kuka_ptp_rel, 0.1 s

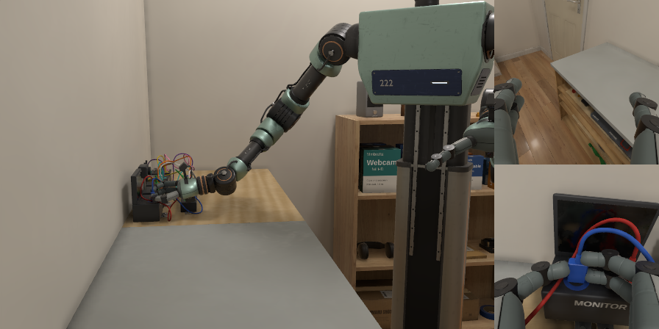R joints -26 45 77 -67 -42 -145, 391 -709 875, 66 -74 -16, -72 -68 13, 12, tips 0 -15 130, 12 12 130, -12 15 131. L joints -9 -1 136 0 -62 89, 530 237 1071, 91 0 -41, 0 -100 0, 126, tips 0 75 145, 12 -74 147, -12 -74 147. Torso joints 772. Base. Camera 1437 398 1228, -80 -57 -17, -58 82 -1

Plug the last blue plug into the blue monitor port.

R: PTP_REL {A1 -0.95, A2 0.90, A3 1.42, A4 1.49, A5 -0.69, A6 -0.73}
R: GRIP(0.0)
L: PTP_REL {A1 -0.09, A2 0.40, A3 0.09, A4 0.15, A5 0.03, A6 0.36}
